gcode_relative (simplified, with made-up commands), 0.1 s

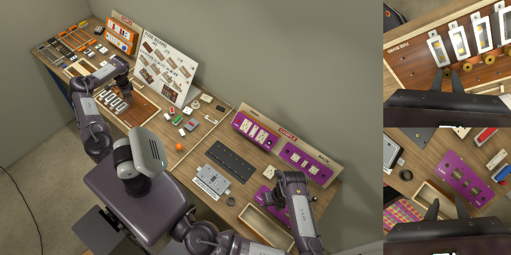R 423 -337 132, 0 1 -100, 71 -71 0, 37. L 435 612 62, 0 0 -100, 45 89 0, 20. Base. Camera -50 -287 1270, 41 35 -85, 65 -76 0

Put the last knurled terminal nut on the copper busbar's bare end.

T2 G91 G1 X0.1 Y-0.1 Z0.9 A-0.3 B-0.1 C-11.9 S0.4
